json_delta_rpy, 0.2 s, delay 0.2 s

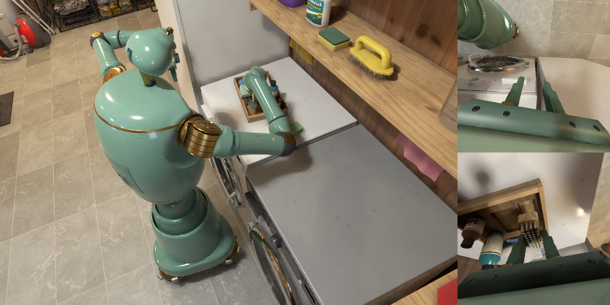R 510 -62 936, 28 39 -88, -80 59 1, 32. L 378 327 975, 0 0 -100, 56 83 0, 39. Base. Camera -267 -780 1831, 41 50 -77, 68 -72 -10

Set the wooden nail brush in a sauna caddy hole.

{"right": {"position": {"x": 0.4, "y": 0.6, "z": -0.2}, "grip": 0.01}}
